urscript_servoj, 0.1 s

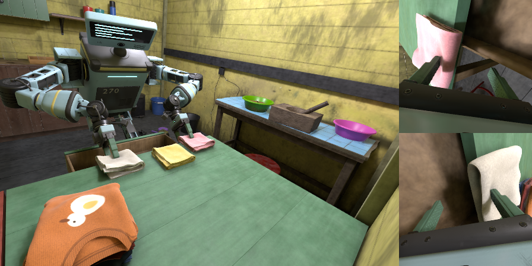R joints 113 47 -89 101 38 -61 -21, 678 -240 767, 71 0 -70, 70 -1 71, 95. L joints 123 28 -103 96 40 -64 -5, 679 114 768, 72 -1 -70, -70 0 -72, 95. Torso joints 270. Base. Camera 1351 -446 1203, -66 63 -41, 65 75 12
servoj([1.9676, 0.8146, -1.5534, 1.7672, 0.6605, -1.0650, -0.3596]) # right
rq_move(34) # right
servoj([2.1553, 0.4863, -1.8034, 1.6721, 0.6909, -1.1253, -0.0794]) # left
rq_move(35) # left
set_torso([0.270])
set_base([0.000, 0.000, 0.0000])

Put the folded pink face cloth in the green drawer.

servoj([1.9548, 0.8185, -1.5502, 1.7786, 0.5979, -1.0543, -0.3286]) # right
rq_move(43) # right
servoj([2.1472, 0.4910, -1.8094, 1.6917, 0.6219, -1.1343, -0.0432]) # left
rq_move(44) # left
